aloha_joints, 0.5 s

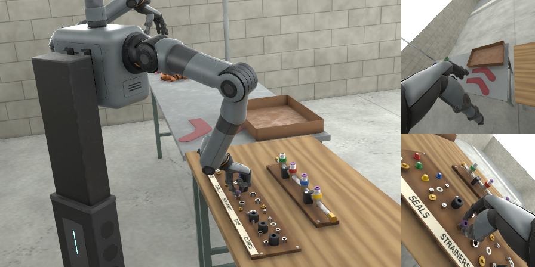R joints 7 82 -86 115 -29 -53 135, 300 -347 34, 0 -1 -100, 92 -40 1, 5, tips 17 31 123, 25 61 125, 6 44 73, -13 41 64. L joints 48 66 -19 123 63 -98 51, 561 230 530, 0 0 -100, -100 0 0, 96, tips 17 13 122, 29 -106 123, 6 -107 125, -18 -107 121. Torso joints 875. Base. Camera -1036 -1279 841, 73 59 -34, 61 -79 -7
[0.839, 1.159, -0.339, 2.152, 1.102, -1.703, 0.894, 1.00, 0.017, 0.013, 0.122, 0.029, -0.106, 0.123, 0.006, -0.107, 0.125, -0.018, -0.107, 0.121, 0.128, 1.435, -1.499, 2.004, -0.502, -0.923, 2.353, 0.05, 0.017, 0.031, 0.123, 0.025, 0.061, 0.125, 0.006, 0.044, 0.073, -0.013, 0.041, 0.064, 0.875, 0.000, 0.000, 0.000]

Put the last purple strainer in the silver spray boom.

[0.840, 1.158, -0.340, 2.149, 1.101, -1.702, 0.893, 1.00, 0.017, 0.013, 0.122, 0.029, -0.106, 0.123, 0.006, -0.107, 0.125, -0.018, -0.107, 0.121, 0.153, 1.515, -1.470, 2.098, -0.431, -0.919, 2.300, 0.00, 0.018, 0.039, 0.121, 0.024, 0.054, 0.123, 0.006, 0.044, 0.067, -0.013, 0.041, 0.059, 0.875, 0.000, 0.000, 0.000]
